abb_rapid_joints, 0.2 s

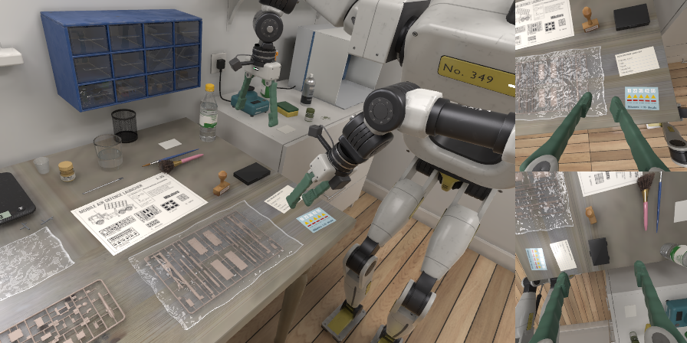R joints 30 111 1 137 -73 13 140, 348 -493 223, 0 0 -100, 0 -100 0, 124. L joints 120 -9 -97 88 -58 -7 -103, 464 -214 130, 4 -42 -91, -95 27 -17, 37. Torso joints 391. Camera 1053 113 630, -65 -52 -55, -68 72 12
T_ROB_R: MoveAbsJ [29.5,111.3,1.0,137.1,-73.3,13.4,139.8], vmax, fine, tool0;
T_ROB_R: g_MoveTo 124.0;
T_ROB_L: MoveAbsJ [119.6,-9.1,-97.5,88.1,-58.2,-7.1,-102.6], vmax, fine, tool0;
T_ROB_L: g_MoveTo 36.5;
Set_torso [391.2];

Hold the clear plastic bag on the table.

T_ROB_R: MoveAbsJ [29.5,111.3,0.9,137.1,-73.3,13.4,139.7], vmax, fine, tool0;
T_ROB_L: MoveAbsJ [111.1,-10.4,-94.8,80.2,-56.5,-10.0,-104.5], vmax, fine, tool0;
T_ROB_L: g_MoveTo 29.5;
